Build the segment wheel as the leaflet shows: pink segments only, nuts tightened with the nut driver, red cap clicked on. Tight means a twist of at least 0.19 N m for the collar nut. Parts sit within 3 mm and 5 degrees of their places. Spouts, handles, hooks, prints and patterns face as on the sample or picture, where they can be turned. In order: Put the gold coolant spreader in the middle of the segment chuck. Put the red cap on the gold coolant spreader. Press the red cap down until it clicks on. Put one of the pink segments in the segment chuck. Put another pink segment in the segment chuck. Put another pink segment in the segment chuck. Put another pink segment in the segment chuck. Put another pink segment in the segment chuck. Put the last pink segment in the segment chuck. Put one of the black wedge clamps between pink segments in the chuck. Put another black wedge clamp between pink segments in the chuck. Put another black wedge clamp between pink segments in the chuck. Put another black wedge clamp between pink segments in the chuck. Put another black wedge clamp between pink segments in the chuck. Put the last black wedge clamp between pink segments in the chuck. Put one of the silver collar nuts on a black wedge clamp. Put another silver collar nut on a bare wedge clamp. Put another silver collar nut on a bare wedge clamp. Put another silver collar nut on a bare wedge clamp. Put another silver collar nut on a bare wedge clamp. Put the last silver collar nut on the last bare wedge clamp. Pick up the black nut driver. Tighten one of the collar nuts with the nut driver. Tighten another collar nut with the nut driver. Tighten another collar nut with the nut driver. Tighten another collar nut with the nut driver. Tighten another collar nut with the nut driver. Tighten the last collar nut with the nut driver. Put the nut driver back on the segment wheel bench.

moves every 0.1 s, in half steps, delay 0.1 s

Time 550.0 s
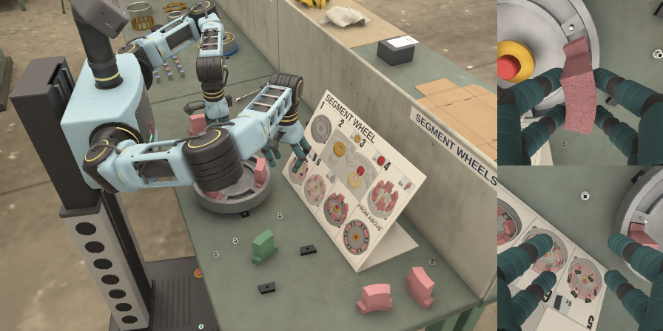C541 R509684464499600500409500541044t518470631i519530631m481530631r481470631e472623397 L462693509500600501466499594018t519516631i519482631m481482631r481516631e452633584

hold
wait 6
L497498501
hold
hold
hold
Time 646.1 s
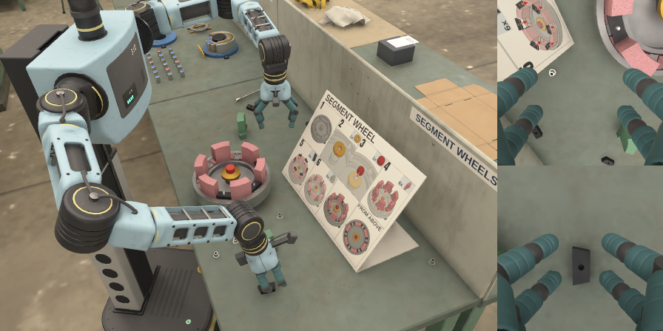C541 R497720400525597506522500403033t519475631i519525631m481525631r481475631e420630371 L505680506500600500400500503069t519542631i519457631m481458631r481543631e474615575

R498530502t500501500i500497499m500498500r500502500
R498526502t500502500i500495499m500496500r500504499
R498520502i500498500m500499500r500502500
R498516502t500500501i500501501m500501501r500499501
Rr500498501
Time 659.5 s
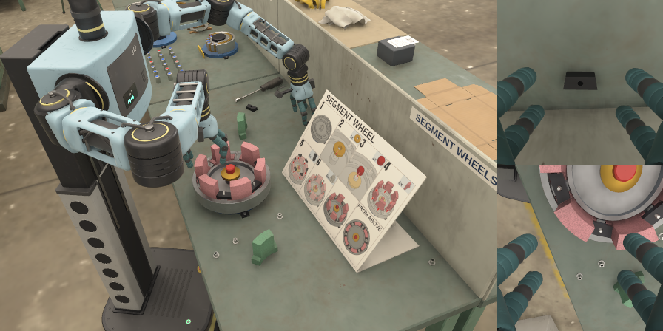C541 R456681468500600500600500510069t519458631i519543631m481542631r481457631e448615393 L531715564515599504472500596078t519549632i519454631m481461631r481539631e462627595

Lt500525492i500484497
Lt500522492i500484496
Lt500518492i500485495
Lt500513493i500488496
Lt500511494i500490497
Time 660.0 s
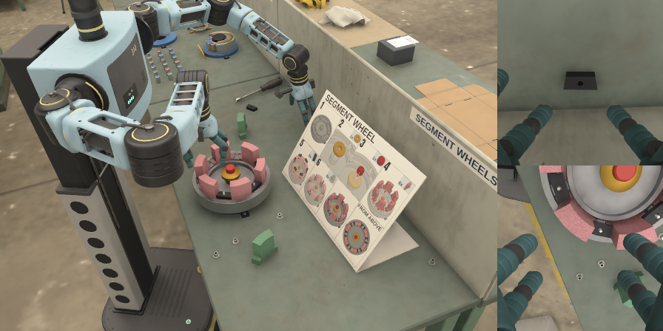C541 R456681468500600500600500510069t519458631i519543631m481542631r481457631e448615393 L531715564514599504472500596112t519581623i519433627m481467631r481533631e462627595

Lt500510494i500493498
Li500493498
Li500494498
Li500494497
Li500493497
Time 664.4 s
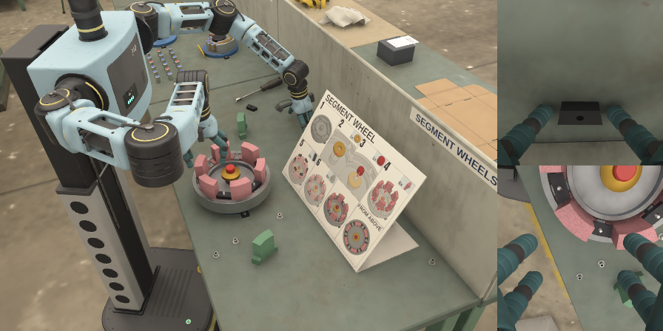C541 R456681468500600500600500510069t519458631i519543631m481542631r481457631e448615393 L531729564515599504472500596112t519592615i519407615m481467631r481533630e464634590

Lr500500501
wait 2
Lm500511500r500489500
hold
Lm500510500r500488500
Lm500507500r500488499
Lm500510499r500487498
Lm500514497r500486497
Lm500515496r500485496
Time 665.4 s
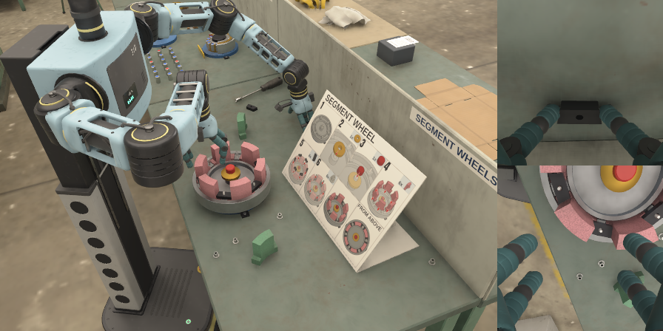C541 R456681468500600500600500510069t519458631i519543631m481542631r481457631e448615393 L531728564515599504472500596112t519592615i519407615m481475632r481524632e464634591

Lm500515496
Lm500515496
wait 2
L488488503
L479478506
L469480511
L463490511
L469496509
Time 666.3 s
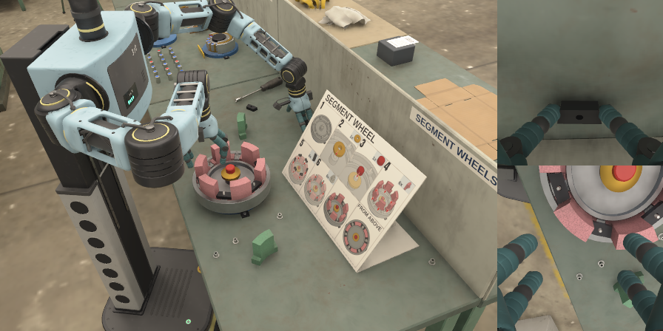C541 R456681468500600500600500510069t519458631i519543631m481542631r481457631e448615393 L529726565515599504472500596112t519592615i519407615m481475632r481524632e462633593

hold
hold
hold
hold
hold
L498500498
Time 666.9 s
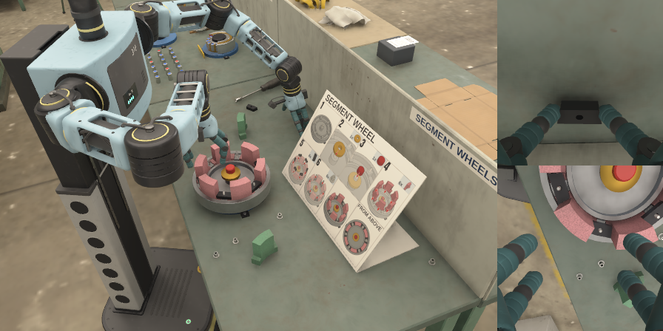C541 R456681468500600500600500510069t519458631i519543631m481542631r481457631e448615393 L526726566515599504472500596112t519592615i519407615m481475632r481524632e460632596

L498504498
L498508498
L498510500
L498510500
L498510500
L496508498
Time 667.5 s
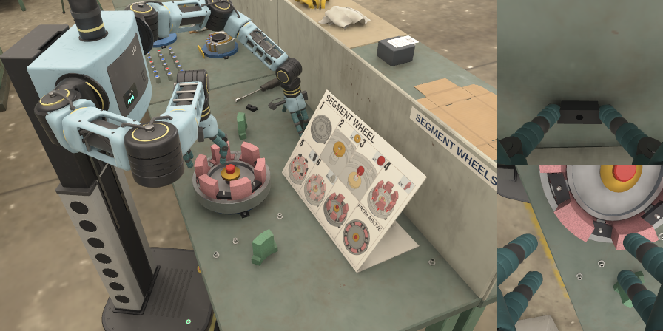C541 R456681468500600500600500510069t519458631i519543631m481542631r481457631e448615393 L526728566514599504472500596112t519592615i519407615m481475632r481524632e460633595

L498498498
hold
hold
hold
hold
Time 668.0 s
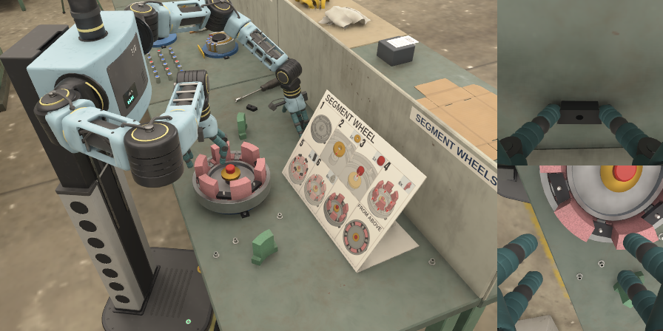C541 R456681468500600500600500510069t519458631i519543631m481542631r481457631e448615393 L526728566515599504472500596112t519592615i519407615m481475632r481524632e461633595

hold
L496498498m500494500r500506500
Lm500488500r500512500
Lm500487500r500513500
Lm500488500r500513500
L498498500m500497500r500503500
Lm500502499r500499499
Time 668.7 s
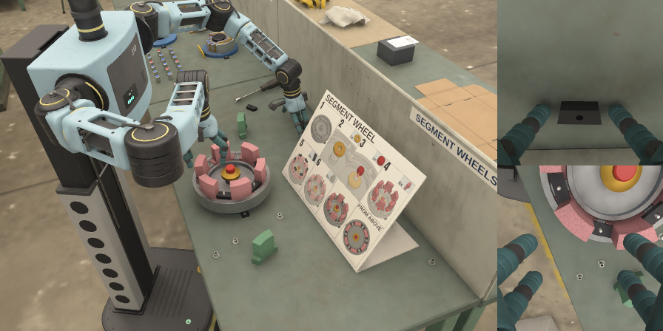C541 R456681468500600500600500510069t519458631i519543631m481542631r481457631e448615393 L526728566515599504472500596112t519592615i519407615m481463632r481536632e460633595

Lr500496499
Lm500503499
hold
hold
L498484498
L498470498
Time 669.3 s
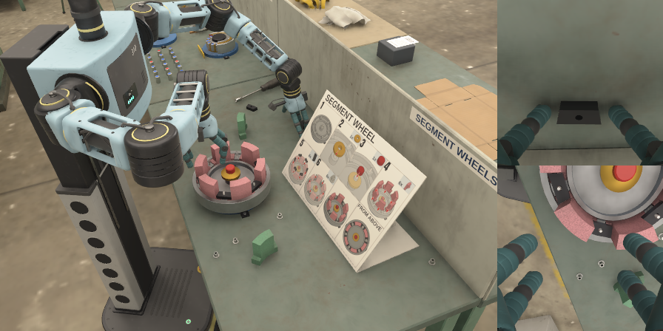C541 R456681468500600500600500510069t519458631i519543631m481542631r481457631e448615393 L526728566515599504472500596112t519592615i519407615m481466631r481534631e460633595

L498454498
L496446500
L498444500
L498450500
L498464500
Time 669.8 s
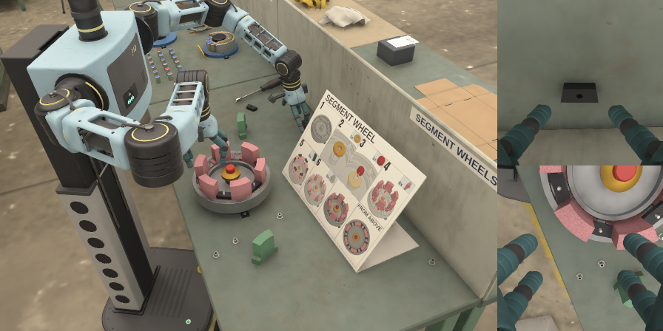C541 R456681468500600500600500510069t519458631i519543631m481542631r481457631e448615393 L526720566515599504472500596112t519592615i519407615m481466631r481534631e459630598

hold
hold
L498494498
L498496498
hold
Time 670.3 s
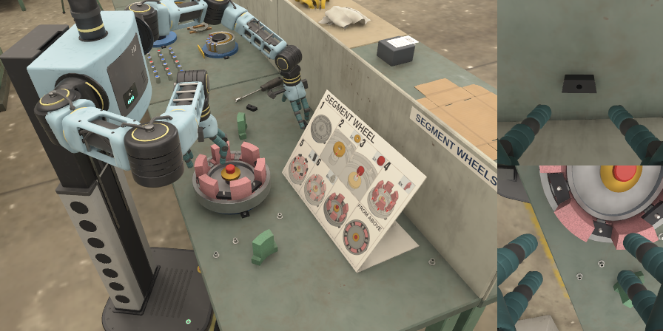C541 R456681468500600500600500510069t519458631i519543631m481542631r481457631e448615393 L526716566515599504472500596112t519592615i519407615m481466631r481534631e458628599

L494496501500502500500t500484511i500523514m500498500r500502500
L478492516500510504500t500462516i500539517
L455484534499520508500i500536514
L426476558497538516500
L402470580498554524500t500486501i500515501
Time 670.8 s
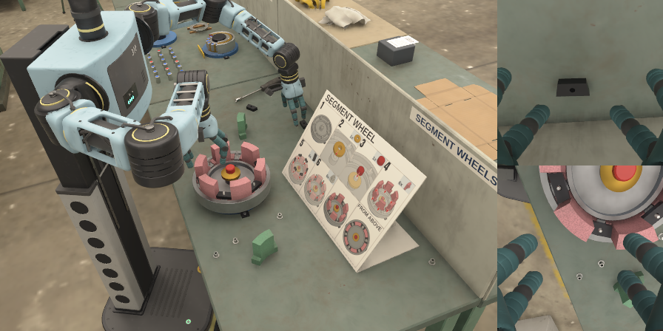C541 R456681468500600500600500510069t519458631i519543631m481542631r481457631e448615393 L522715569512599503478500597102t519558631i519440631m481464631r481536631e456628601

L381466596499572532500t500488500i500513500
L370466603503584536500t500489500i500512500
L364472606507588539500t500489500i500512500
L366478602511588539500t500499500i500501500m500501500r500499500
L377490593511578533500t500498500i500505500m500506499r500494499
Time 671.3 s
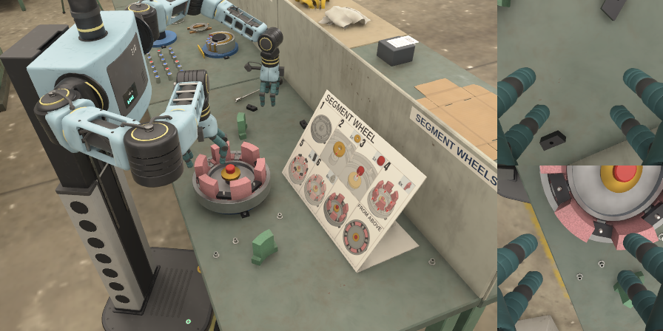C541 R456681468500600500600500510069t519458631i519543631m481542631r481457631e448615393 L499709588493600503527499596067t519541631i519457631m481464631r481536631e439625613

L390500582511566529500t500496500i500505500m500500499r500501500
L416516565510550521500t500496500i500505500m500499500r500501500
L438528545509536515500t500495500i500505500
L464526525507522509500t500498500i500504500m500503500r500497500
L481516512t500498500i500505500m500505500r500495500
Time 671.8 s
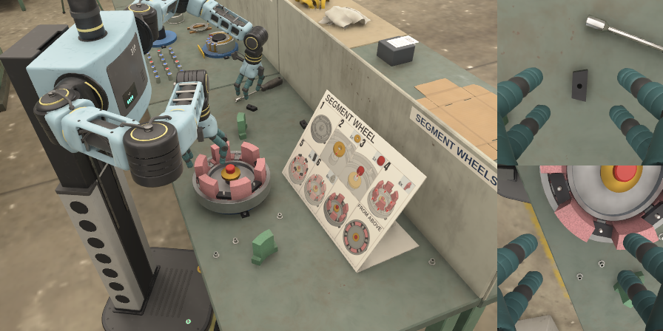C541 R456681468500600500600500510069t519458631i519543631m481542631r481457631e448615393 L481711602481597514561500579059t519537631i519462631m481465631r481535631e427624617

Li500501500m500499500r500501500
hold
hold
hold
L498512498t500494500i500506500m500506500r500494500
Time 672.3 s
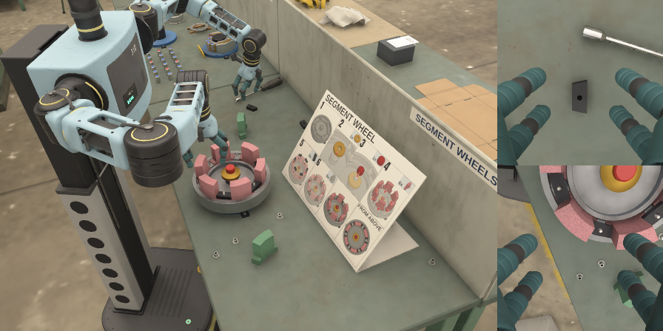C541 R456681468500600500600500510069t519458631i519543631m481542631r481457631e448615393 L480713604480597516564500577055t519536631i519464631m481465631r481535631e426624617

L500526496500498502500t500488500i500512500m500512500r500488500
L500540496t500488500i500512500m500512500r500488500
L500548496t500497499i500504499m500504499r500496499
L500550496t500496499i500506499m500506499r500494499
L498548498i500503499m500502499r500497499
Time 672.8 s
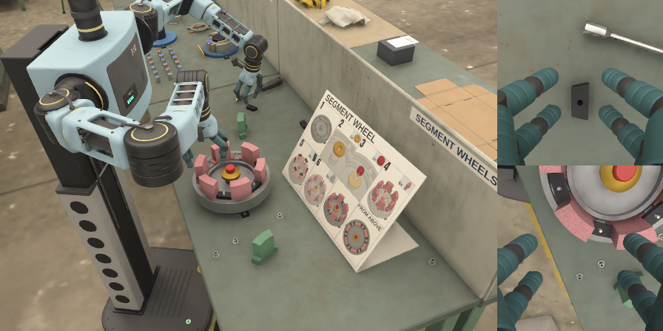C541 R456681468500600500600500510069t519458631i519543631m481542631r481457631e448615393 L480719603479596516563501578035t519526631i519474631m481475631r481525631e430625616

L498540498t500495499i500506499m500505499r500494499
L498530498
Lt500499500i500501500m500501500r500499500
Lt500499500i500503500m500503500r500497500
Lt500501501i500500501m500500501r500500501
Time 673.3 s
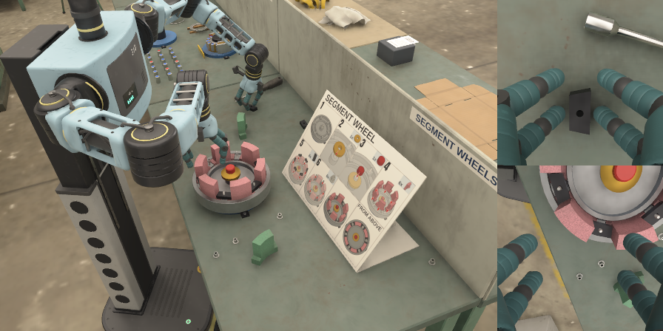C541 R456681468500600500600500510069t519458631i519543631m481542631r481457631e448615393 L480726603479596516563501578026t519522630i519479630m481479630r481520630e433627615

Li500498501m500499501r500502501
Lm500498501r500503501
hold
Lt500495500i500504500m500505500r500496500
L498500498t500490500i500509500m500510500e508496499
Lt500495500i500505500m500504500r500495500
Lt500495500i500505500m500504500r500495500
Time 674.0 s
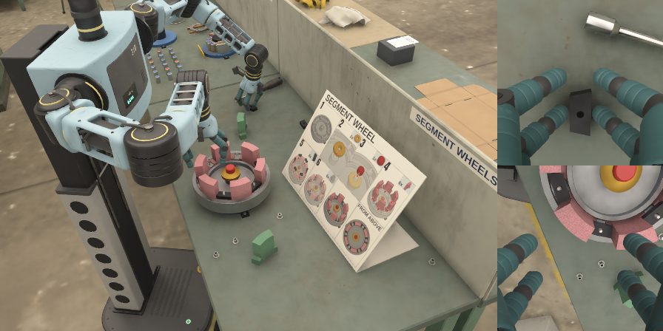C541 R456681468500600500600500510069t519458631i519543631m481542631r481457631e448615393 L480726603479596516563501578017t519516631i519483631m481483631r481518631e434627615

Lt500499500i500501500m500501500r500499500
Lt500493497i500510496m500511496r500490496
Lt500487494i500520490m500522490r500479490
Lt500482491i500527485m500530484r500471485
Lt500487494i500520489
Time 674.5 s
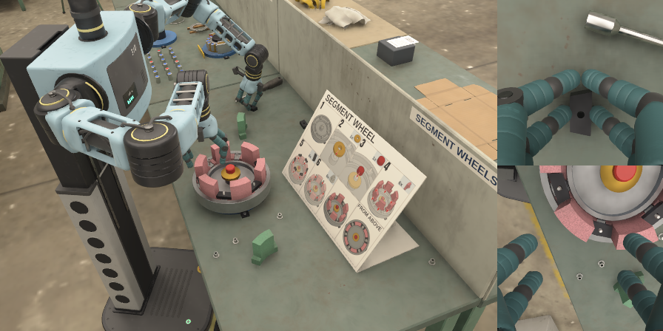C541 R456681468500600500600500510069t519458631i519543631m481542631r481457631e448615393 L480726603479596516563501578000t519507628i519495627m481485631r481516630e434627614

Lt500495498i500509496m500520491r500480492
Lt500502501i500498501m500510496r500490497
Lt500507502i500491503m500503499r500497499
hold
Lt500513503i500490504
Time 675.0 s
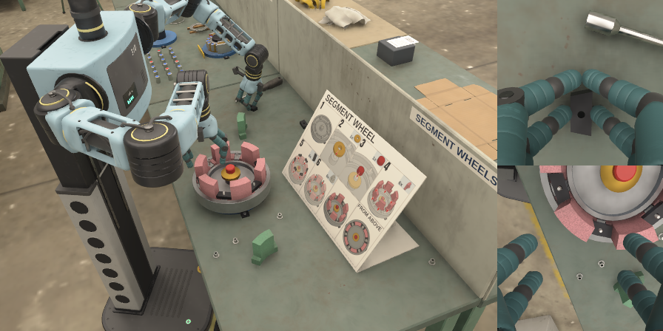C541 R456681468500600500600500510069t519458631i519543631m481542631r481457631e448615393 L480726603479596516563501578002t519511629i519492628m481485631r481517631e434627614

Lt500522503i500487503
Lt500521502i500486503
Lt500519500i500487502
Li500488501
Li500489500
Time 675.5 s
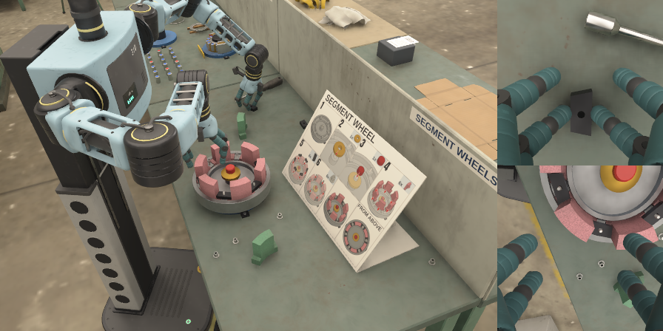C541 R456681468500600500600500510069t519458631i519543631m481542631r481457631e448615393 L480726603479596516563501578045t519537632i519475632m481485631r481517631e434627614

Li500490499
Li500490499r500496499
hold
hold
hold
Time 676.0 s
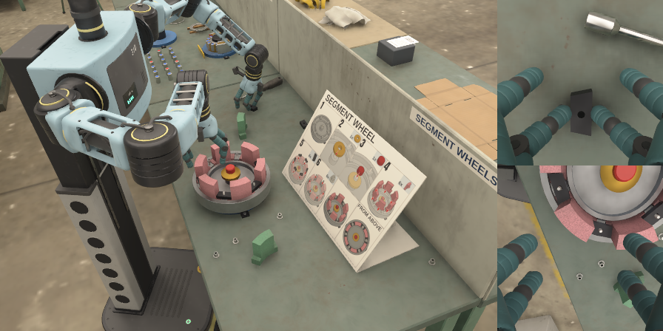C541 R456681468500600500600500510069t519458631i519543631m481542631r481457631e448615393 L480726603479596516563501578062t519540631i519462632m481485631r481517631e434627614

L497474492
L496448480502496500500
L491426447502492500500
L486416410500486500500
L483416376500482500500
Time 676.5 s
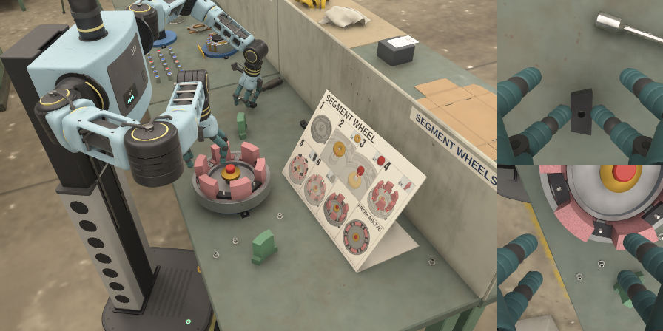C541 R456681468500600500600500510069t519458631i519543631m481542631r481457631e448615393 L480719599479596516561500579063t519540631i519460631m481485631r481518631e432625615

L479418356500476500500
L478424341500474502500
L475430335500472502500e564490476
L475436331500470502500
L473440329500468502500
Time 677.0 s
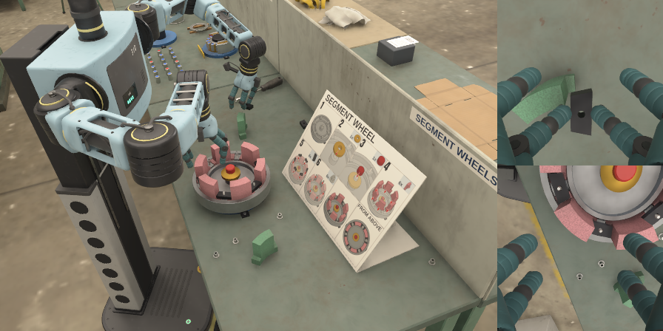C541 R456681468500600500600500510069t519458631i519543631m481542631r481457631e448615393 L476704570477596513548500588063t519540631i519460631m481485631r481518631e436624614

L474446327498468502500
L474450327498470500500
L474458327498472500500e604492415
L473464333498474502500
L474476345498476502500
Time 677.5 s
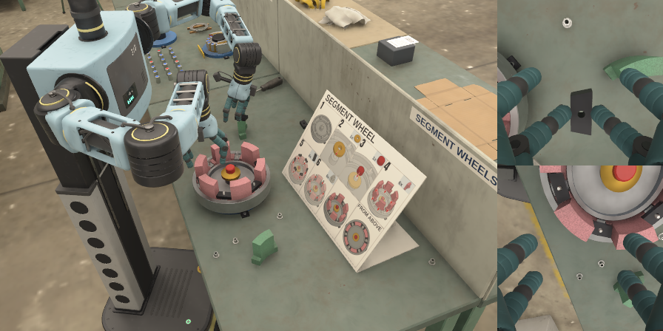C541 R456681468500600500600500510069t519458631i519543631m481542631r481457631e448615393 L472694537475597508529499596063t519540631i519460631m481485631r481518631e455623603

L476488365498480502500
L482504392498484500500
L485516420
L490518451498494500500
hold
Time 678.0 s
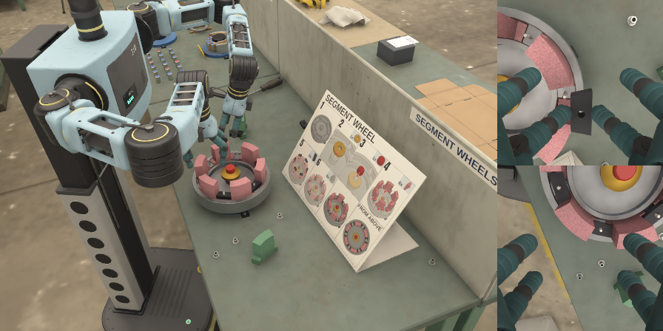C541 R456681468500600500600500510069t519458631i519543631m481542631r481457631e448615393 L469694515474596506518499598063t519540631i519460631m481485631r481518631e469624586

hold
hold
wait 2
L498502498
L500506498
L502512498
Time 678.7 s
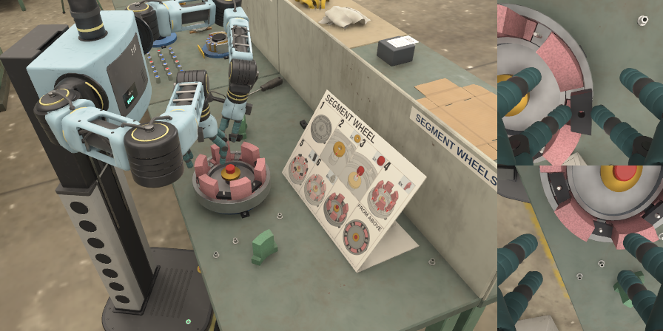C541 R456681468500600500600500510069t519458631i519543631m481542631r481457631e448615393 L468695513474596505517500598063t519540631i519460631m481485631r481518631e470625583

L502514498
L500514498
L500514498
L498512500502498498500
L498512500
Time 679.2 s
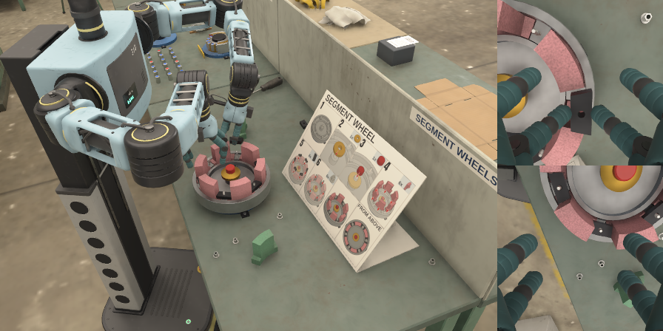C541 R456681468500600500600500510069t519458631i519543631m481542631r481457631e448615393 L469698512474596505517500598063t519540631i519460631m481485631r481518631e470626583

L498514500e502500496
L498514500500500500500e502500496
L496514498
L496512496
L497512494
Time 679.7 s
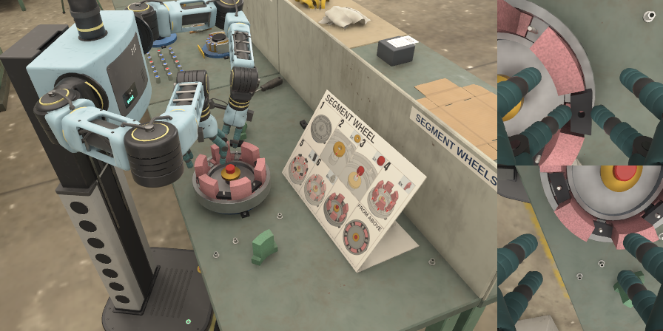C541 R456681468500600500600500510069t519458631i519543631m481542631r481457631e448615393 L469701512474596505517499599063t519540631i519460631m481485631r481518631e471627582

L497512494
L497512492
L497512492
L497512494
L496512496
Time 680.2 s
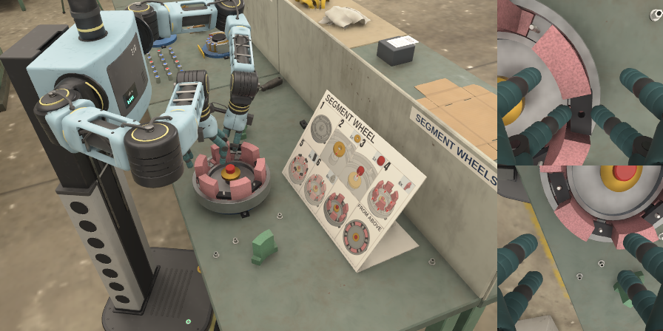C541 R456681468500600500600500510069t519458631i519543631m481542631r481457631e448615393 L469703511474596505517499599063t519540631i519460631m481485631r481518631e471628580

L498512498
L498514498
L498514500
L498514500
L498514500
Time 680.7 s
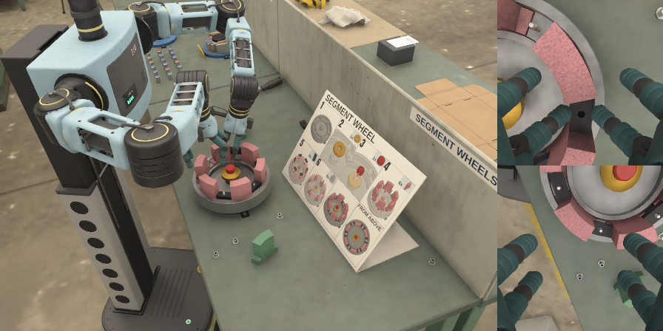C541 R456681468500600500600500510069t519458631i519543631m481542631r481457631e448615393 L469706510474596505517499599063t519540631i519460631m481485631r481518631e472629579

L498514500
L498514500
L498512500
L498512500
L498512500
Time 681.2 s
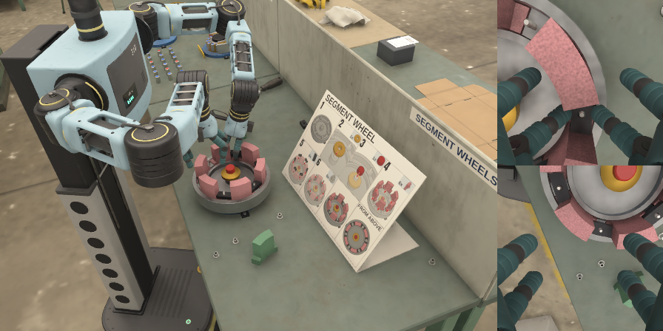C541 R456681468500600500600500510069t519458631i519543631m481542631r481457631e448615393 L469709510474596505517499599063t519540631i519460631m481485631r481518631e472631579

L498510500
hold
L498500500
hold
hold
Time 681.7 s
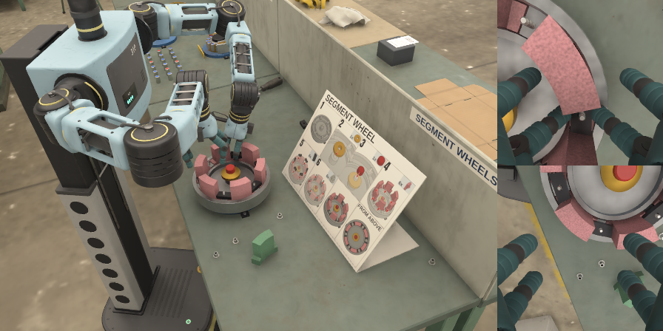C541 R456681468500600500600500510069t519458631i519543631m481542631r481457631e448615393 L469710510474596505517499599063t519540631i519460631m481485631r481517631e472631578

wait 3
R512496483500506500500 Lm500503499r500497499
R529494465500512500500 Lm500501500r500499500
R552492438500524500500 Lt500501500i500499500m500499500r500501500
R570490418500532500500 L498498500t500504500i500496500m500497500r500504500
R583490401500542500500 L498496500t500506500i500494500m500495500r500506500
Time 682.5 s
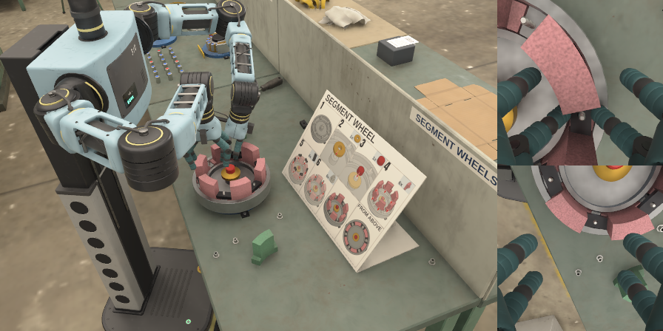C541 R460680464500600500600500504069t519458631i519543631m481542631r481457631e445615389 L469710510474596505517499599064t519540631i519460631m481484631r481518631e472631578

R590490394500548500500 L498490500t500507500i500492500m500478500r500524500
R588494395498548498500 L500470502500494500500t500502500i500497500m500475500r500523500
R581498403498544498500 L506446505500484500500t500497500i500502500r500518500
R568506418498536498500 L519416512500468500500
R552512436498526498500 L540398522500450500500
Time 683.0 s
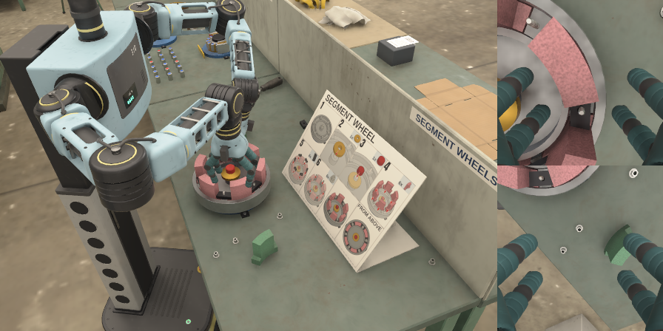C541 R477679445499600501597501475069t519458631i519543631m481542631r481457631e436616380 L469707510474596505514499599075t519546631i519454632m481462631r481540631e471630580

R534512459498516500500 L571398537500432500500
L600412553500418500500
L622440569500408500500e465474555
L633466580498402500500e465482549
L633492586500398500500e470490539
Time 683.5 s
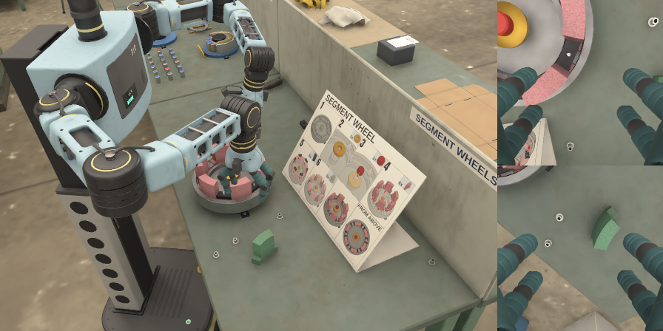C541 R484681436499600500593501464069t519458631i519543631m481542631r481457631e434617379 L483690517475596493471499596069t519543631i519457632m481458631r481542631e466623590

Re500494500 L629510588500396500500
L622524591500396498500
L620536595500396498500
L613548603502396496500
L607558608502398498500
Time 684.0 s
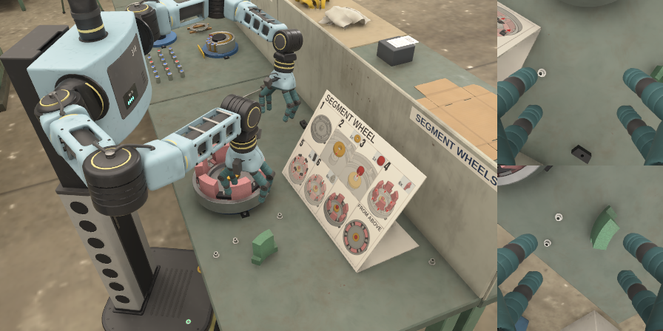C541 R484681436500600500593500464069t519458631i519543631m481542631r481457631e434617379 L509691533484596478416499555069t519543631i519457632m481458631r481542631e461623596

L597566609502404496500
L585570608502412496500
L567570598502424496500e500522496
L552566587502438496500e507520491
L534560567502452498500
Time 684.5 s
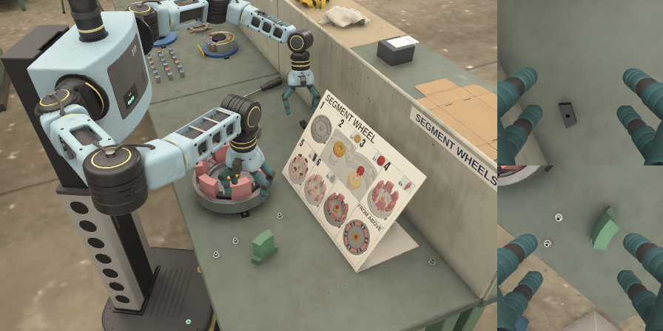C541 R484681436500600500593500464069t519458631i519543631m481542631r481457631e434616379 L528703554500596473400499495069t519543631i519457632m481457631r481542631e460628597

L520552550502466498500
L509536531502480498500
hold
L499508506500496498500
hold
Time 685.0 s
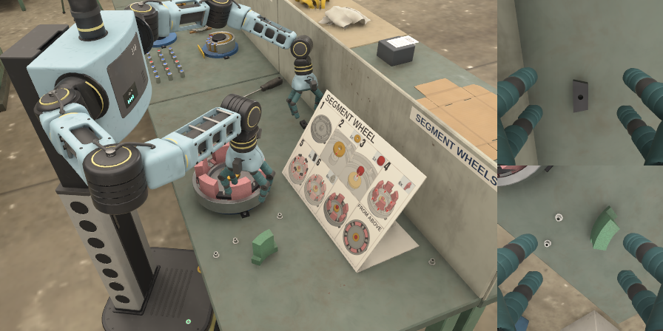C541 R484681436500600500593500464069t519458631i519543631m481542631r481457631e434616379 L533712564507597475404500472069t519543631i519457632m481457631r481542631e460631596

L498500500
hold
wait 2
Lt500489500i500511500m500512500r500488500
L496498498
Lt500489500i500511500m500512500r500488500
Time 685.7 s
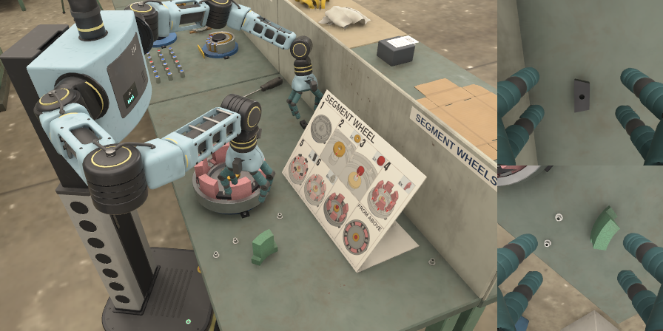C541 R484681436500600500593500464069t519458631i519543631m481542631r481457631e434616379 L533713564508596475404500472060t519538632i519461632m481462631r481538631e460631596

L496498500t500488500i500512500m500512500r500488500
L494498499t500498499i500503499m500502499r500497499
L494500499t500495499i500507499m500506499r500494499
L494504499i500502500m500501500r500498500
L496512500t500494499i500507499m500506499r500494499
